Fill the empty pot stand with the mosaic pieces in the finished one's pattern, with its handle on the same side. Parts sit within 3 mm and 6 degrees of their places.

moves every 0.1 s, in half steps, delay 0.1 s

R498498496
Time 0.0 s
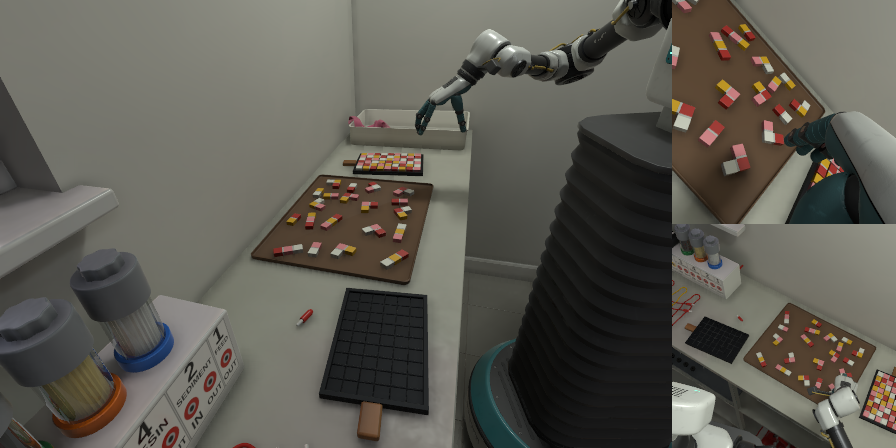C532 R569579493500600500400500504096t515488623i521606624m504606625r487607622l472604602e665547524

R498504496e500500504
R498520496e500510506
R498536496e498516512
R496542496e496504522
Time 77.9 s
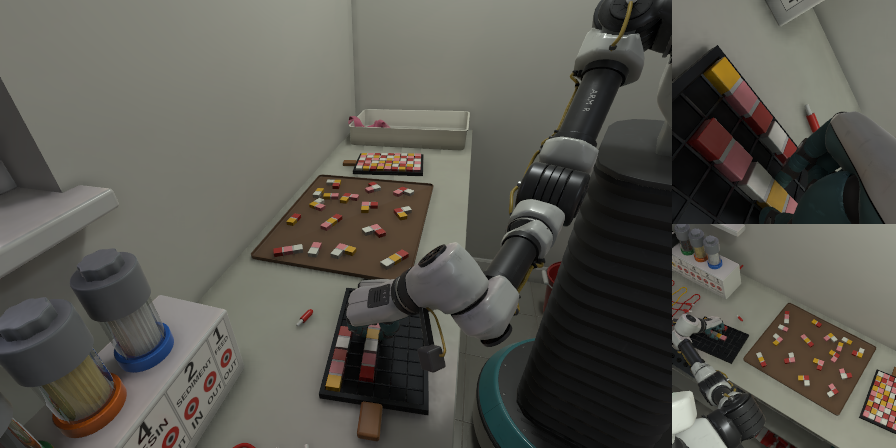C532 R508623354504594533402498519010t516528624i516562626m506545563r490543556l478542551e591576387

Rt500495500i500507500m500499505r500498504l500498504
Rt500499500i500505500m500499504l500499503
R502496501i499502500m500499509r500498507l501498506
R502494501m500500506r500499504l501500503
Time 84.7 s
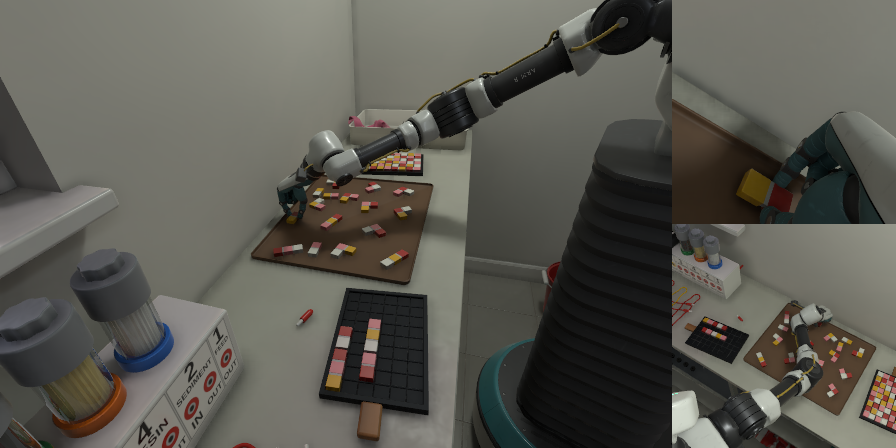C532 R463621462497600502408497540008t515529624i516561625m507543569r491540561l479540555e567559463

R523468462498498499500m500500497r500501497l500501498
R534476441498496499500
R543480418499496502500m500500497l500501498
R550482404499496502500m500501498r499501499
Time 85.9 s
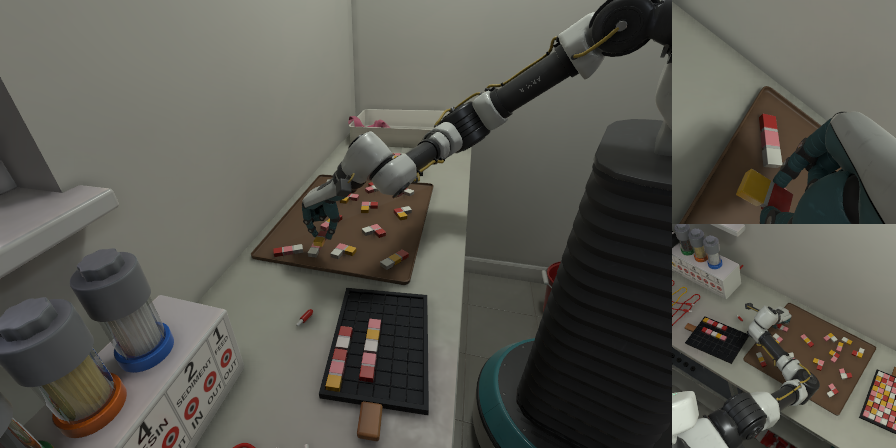C532 R486611416496600500405496532009t515529624i516561625m507545563r490543556l478542551e575570459

R552496401500494500500
R552498401500494500500
R551498398
R550500400498496499500
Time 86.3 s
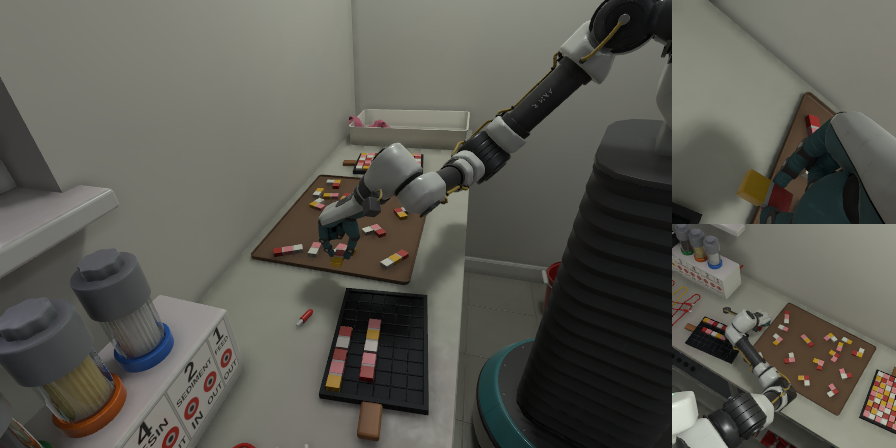C532 R496610396496600500404496529009t515529624i516561625m507545563r490543556l478542551e581582440

R550504400498494499500
R552506401500494500500
R552506401500494500500
R552506401
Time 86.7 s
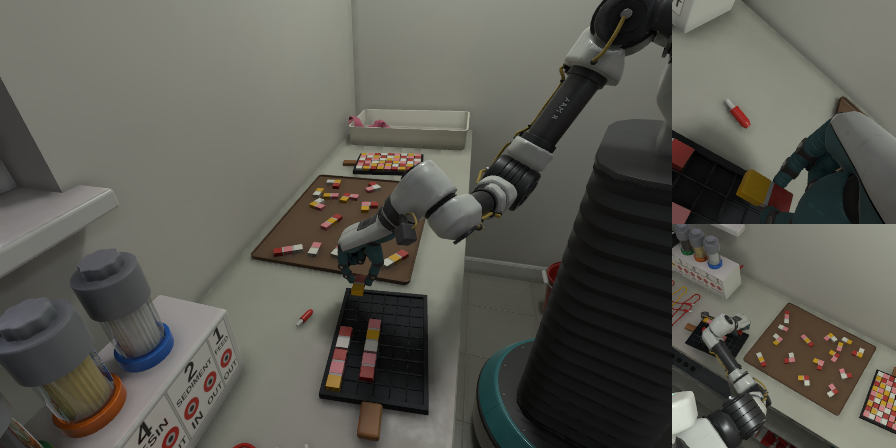C532 R505612376497600500403497525009t515529624i516561625m507545563r490543556l478542551e590588420

R552510401498494499500
R551510402t502512497
R551510402499494502500
R546510411
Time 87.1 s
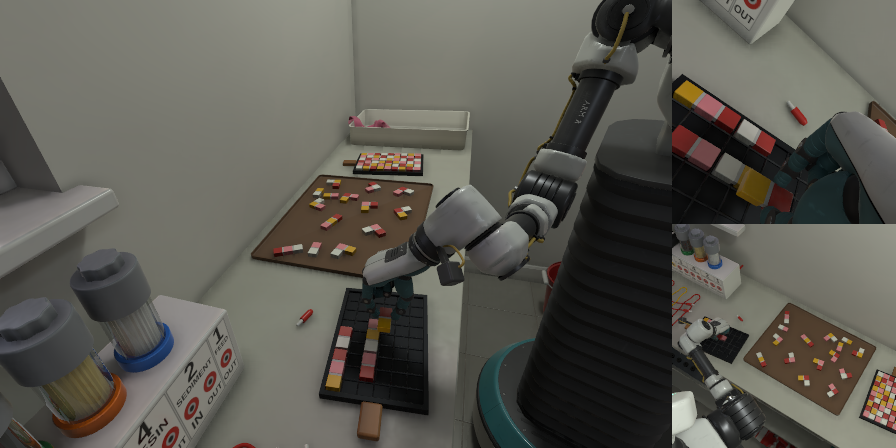C532 R515614355497600499402497522009t515529624i516561625m507545563r490543556l478542551e599588402

R541508427500496500500
R529506445
R520502465497498501500
R512500481
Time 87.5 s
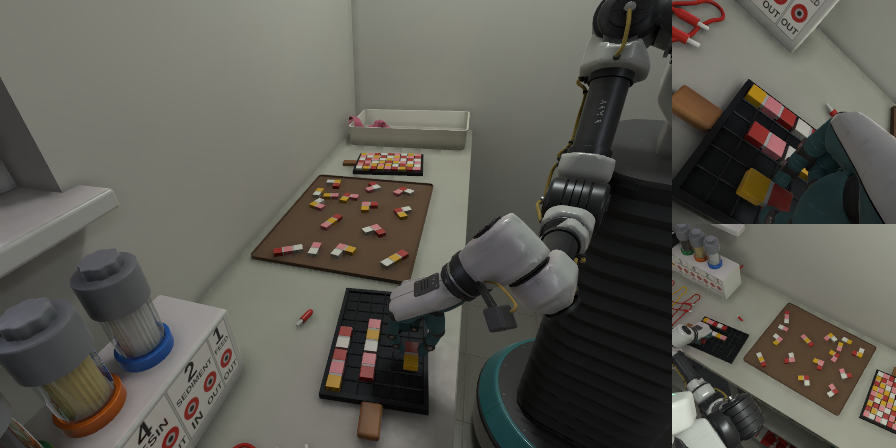C532 R523616340497600499402497519009t516529624i516561625m507545563r490543556l478542551e606585391

hold
hold
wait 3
R501498503
hold
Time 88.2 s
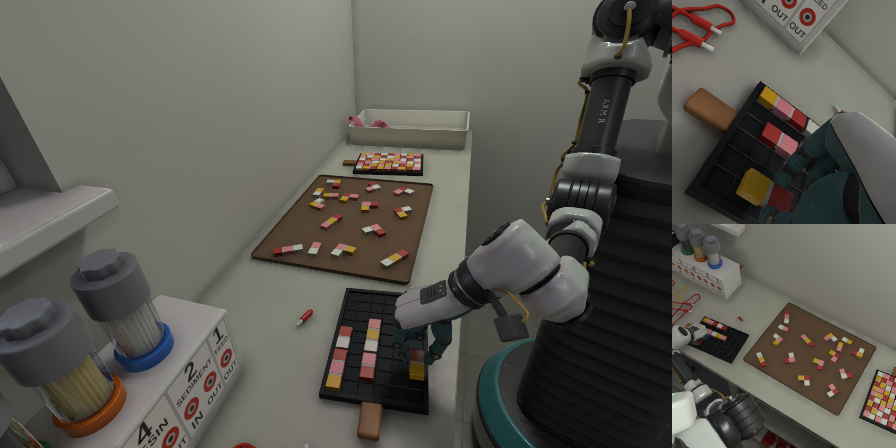C532 R524617337496600498402497519009t516529624i516561625m507545563r490543556l478542551e607584389

hold
hold
R502502501503500499500
R501510503
R502512501503500499500
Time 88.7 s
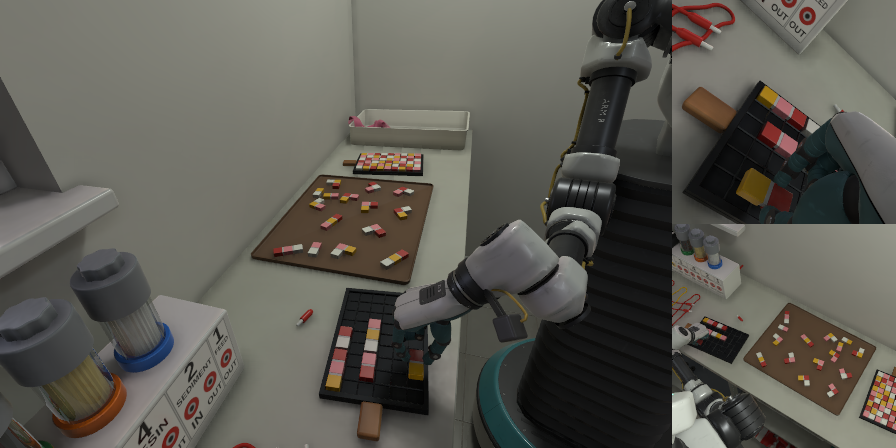C532 R524617338497600499402497519009t516529624i516561625m507545563r490543556l478542551e607584389

R504512502
R504510500
R502510501
R503506499
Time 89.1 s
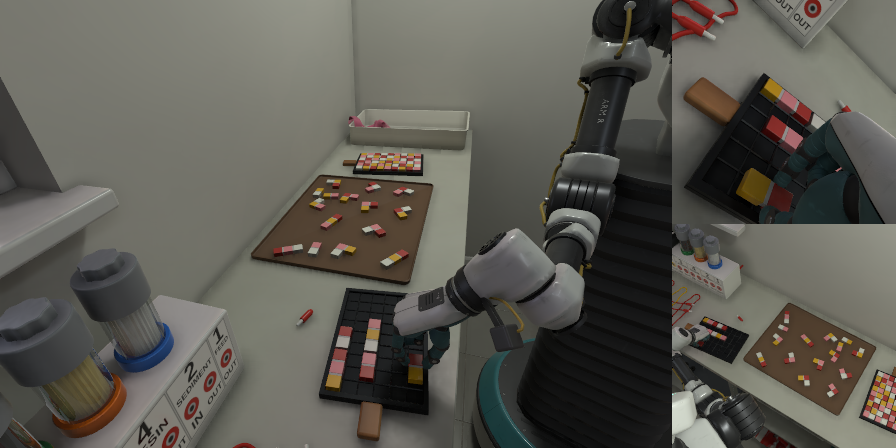C532 R524620338497600500402497519009t516529624i516561625m507545563r490543556l478542551e606584390

R502502501t502509498i501492498
Rt500503499i500497499
R502498501t500499500i500501500
Rt500497500i500503500
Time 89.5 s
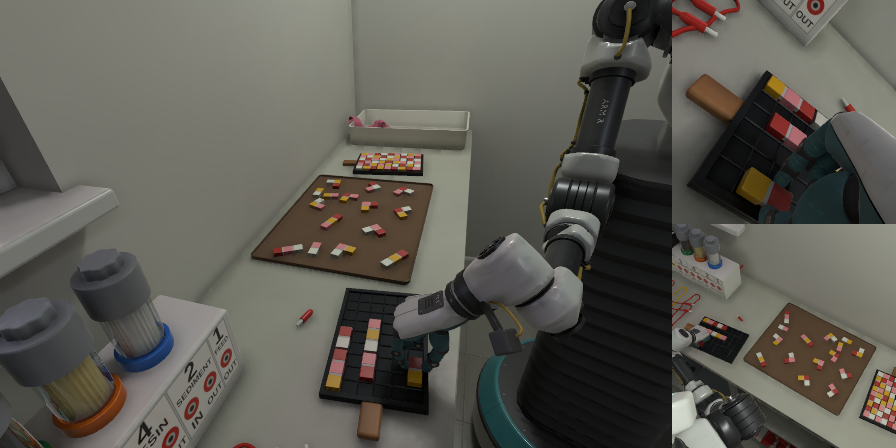C532 R524622338497600500402497519009t516529625i516561626m507545563r490543556l478542551e606585390

Rt500495500i500505500
hold
Rt500498500i500504500m500500501r500500501l500500501
Rt499501500m500499505r500500503l501498503
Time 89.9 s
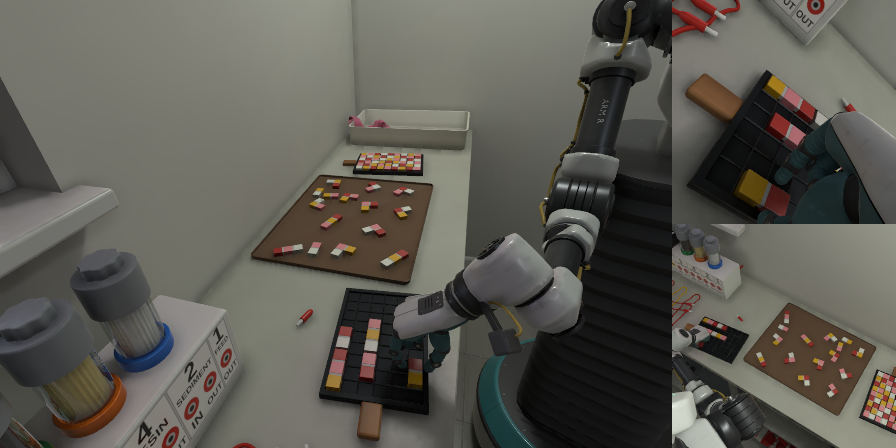C532 R524622338497600500402497519016t516524625i516566626m507545563r490543556l478542551e606585390

R504494500i499501500m500498507r500499503l501497504
R504486500m499498508r500498506l500499503
R502476501m499500506r500499504l501498503
R500470504500502500500m500500502r500500504l500500504
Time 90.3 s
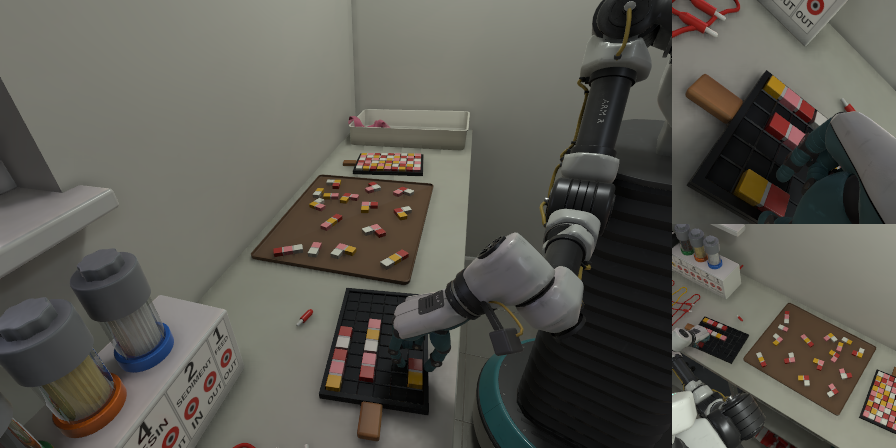C532 R524621338497600500402497519016t515525625i515568626m507543569r490541560l479539555e607585390

R496468512500504500500t500497500i500503500m500500502r500500502
R488476530497510501500m500500502r500500502l500501503
R478480549497516501500r500500502
R468484573495524502500r500500502
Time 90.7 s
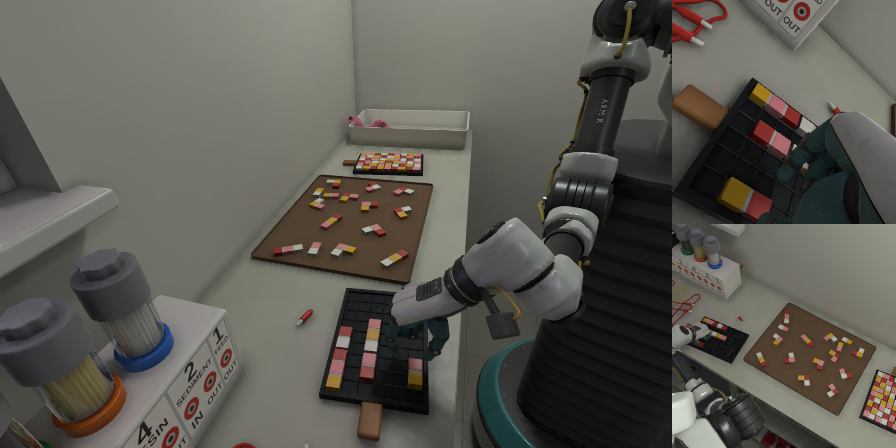C532 R523616340497600499403497522019t515523625i515570626m506543573r490541564l478539559e605584390

R460480590495528502500r500499501
R455480600494532504500
R454480602494532504500
R454482602494532504500
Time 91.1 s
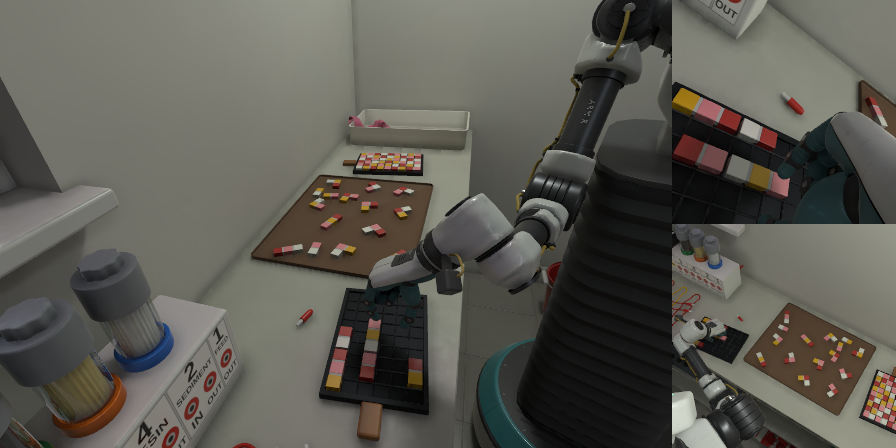C532 R515613357495600496408497540020t515522624i515571626m506543574r490540566l479539560e599587400

R455484600496532503500
R455486600496534503500
R454490602496534504500
R454492602496532504500
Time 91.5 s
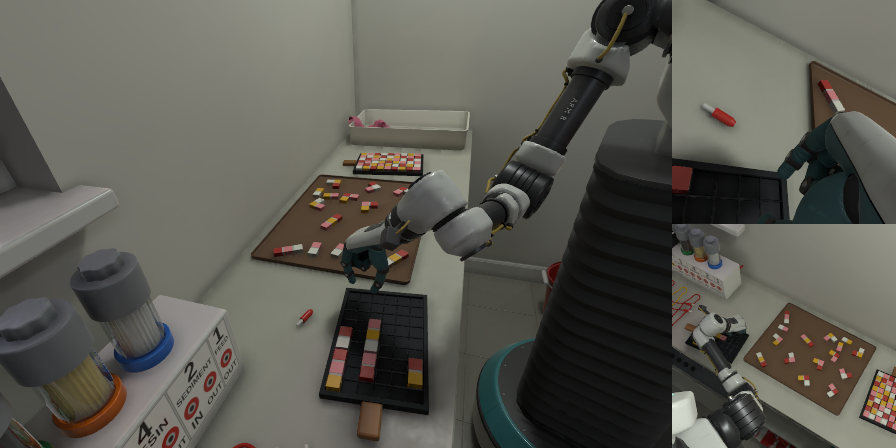C532 R505611377492600494420497560020t515522624i515571626m506543574r490540566l479539560e589586414

R454494602496532504500
R454496602496532504500
R456500603496532507500
R456502601496532507500
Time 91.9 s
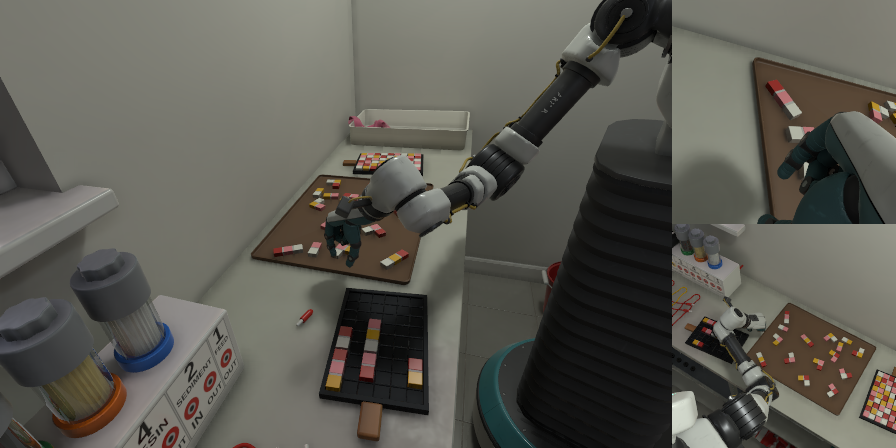C532 R495610398488599492435498576020t515522624i515571626m506543574r490540566l479539560e581582429

R455504600497534505500
R455506600497534505500
R456508599497532505500
R455510600498532508500
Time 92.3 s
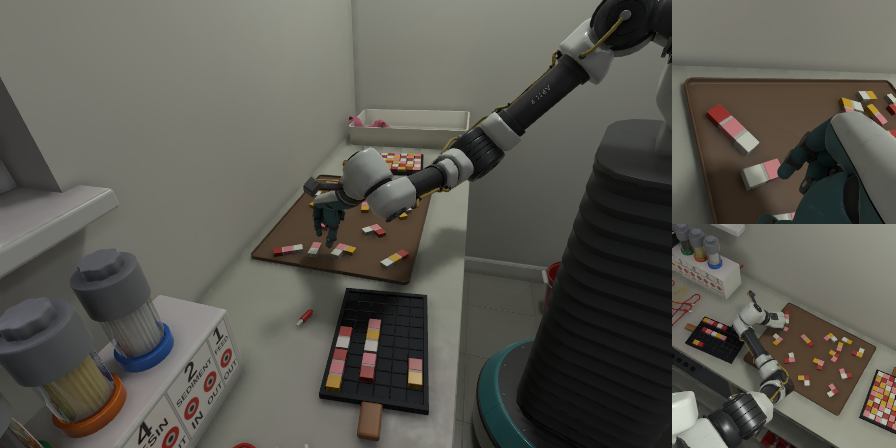C532 R485612418482598494454498589020t515522625i515571626m506543574r490540566l479539560e574576441

R456512599498532508500
R463510584499526506500
R472506566500520504500
R482504545501514503500
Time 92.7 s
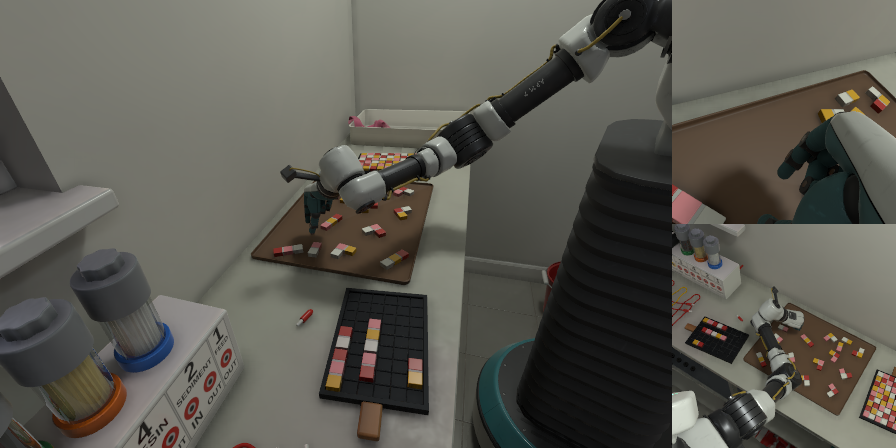C532 R475615439477597497476498597020t515522625i515571626m506543574r490540566l479539560e569569445

R489500526501510503500
R496498512
hold
hold
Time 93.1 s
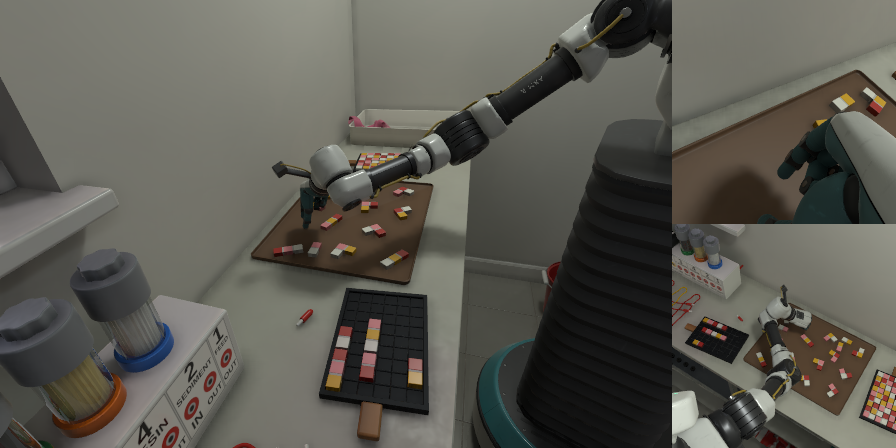C532 R472616444475597498482497598020t515522624i515571626m506543574r490540566l479539560e567568444

hold
hold
hold
R504494497
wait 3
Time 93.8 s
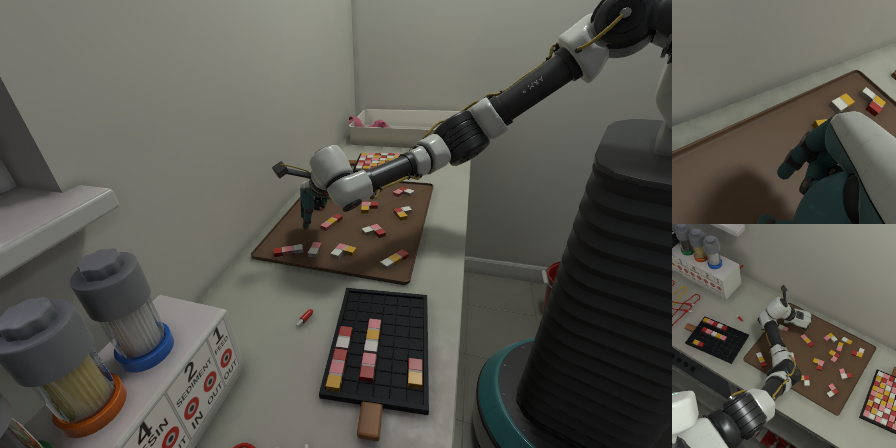C532 R472616444475597498482497598020t515522624i515571626m506543574r490540566l479539560e567569444

B500500499
B502501490
B505503474
B508504458
B511505445
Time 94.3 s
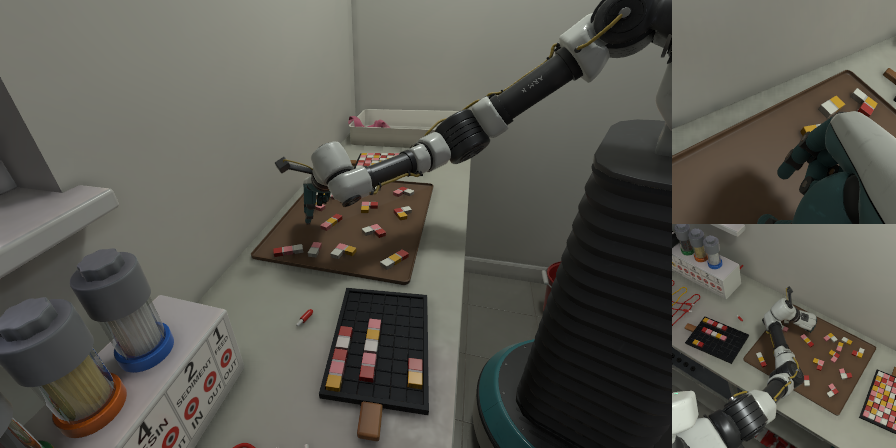C532 R474616453475597500487497599020t515522625i515571626m506543574r490540566l479539560e569569446

B513506439
B513506437
B511505445
B508504457
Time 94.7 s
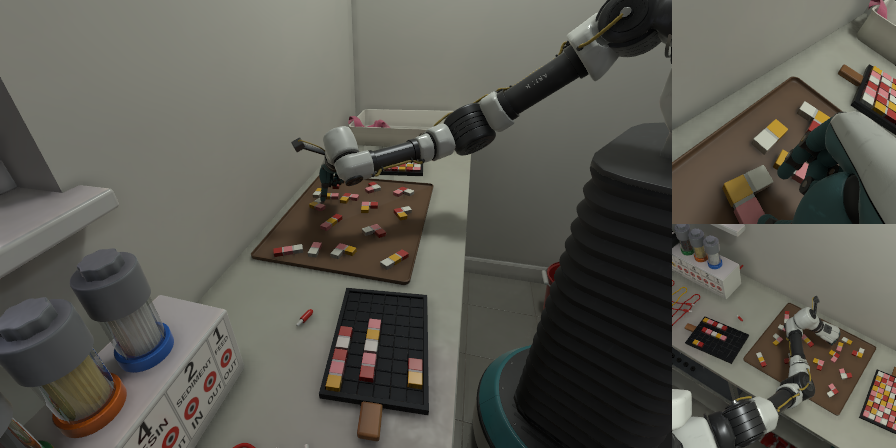C532 R485616482475597504505497600020t515522625i515571626m506543574r490540566l479539560e576569458

B505503472
hold
hold
hold
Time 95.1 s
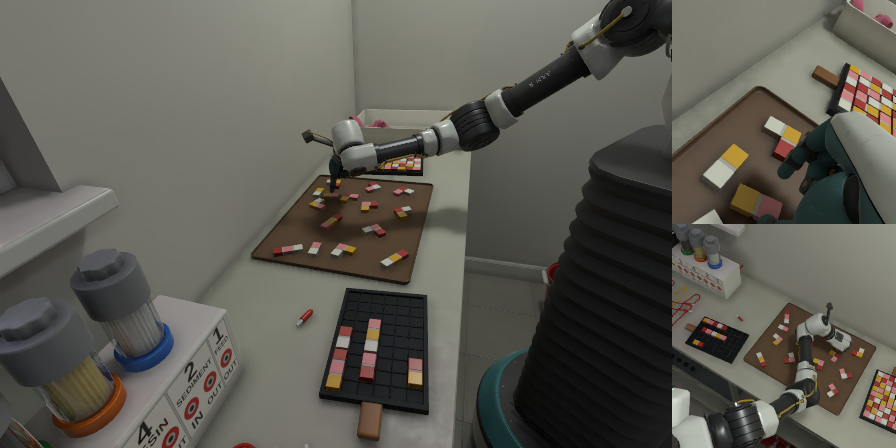C532 R490616492476597506512497599020t515522625i515571626m506543574r490540566l479539560e581568463

hold
R502498498
R502508498500500502500
R504518499
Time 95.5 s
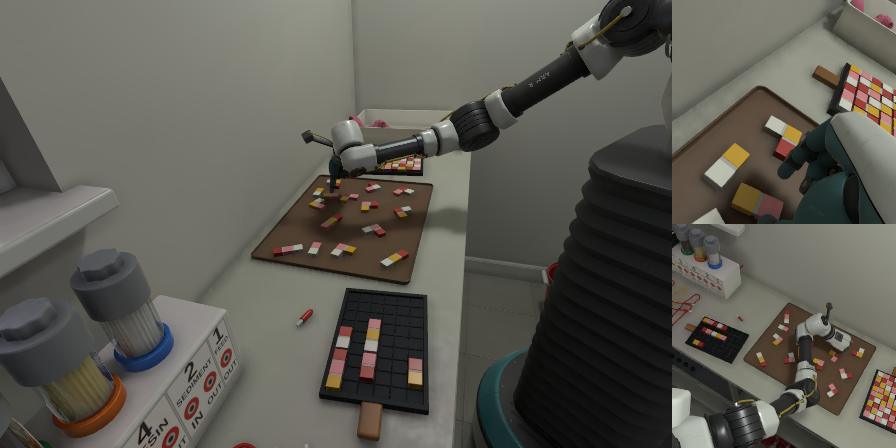C532 R490617492475597506512497599020t515522625i515571626m506543574r490540566l479539560e581569463

R504522501
R504520501
R502516498
R502514498
